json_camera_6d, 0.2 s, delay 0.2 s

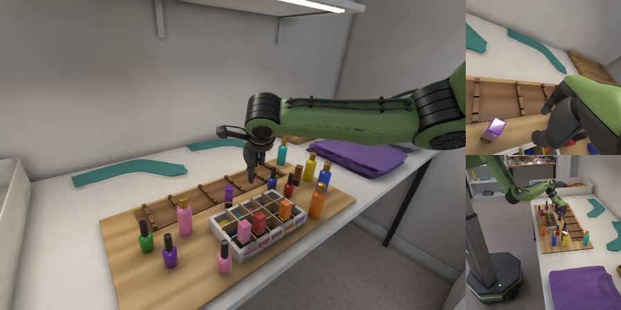R 50 51 590, 0 89 45, 6 -45 89, 18, tips 15 24 124, 15 70 125, 7 43 74, -10 40 66. Base. Camera 418, 3 -89 -45
{"arm": {"position": [0.050, 0.051, 0.590], "rotation": [-0.998, -0.029, 0.054, 0.062, -0.449, 0.891], "gripper": 0.018, "thumb": [0.015, 0.024, 0.124], "index": [0.015, 0.070, 0.125], "middle": [0.007, 0.043, 0.074], "ring": [-0.010, 0.040, 0.066]}, "base": [0.000, 0.000, 0.000]}

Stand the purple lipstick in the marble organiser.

{"arm": {"position": [0.048, 0.051, 0.593], "rotation": [-0.998, -0.032, 0.058, 0.066, -0.446, 0.893], "gripper": 0.018, "thumb": [0.015, 0.024, 0.124], "index": [0.015, 0.071, 0.126], "middle": [0.007, 0.043, 0.074], "ring": [-0.010, 0.040, 0.066]}, "base": [0.000, 0.000, 0.000]}
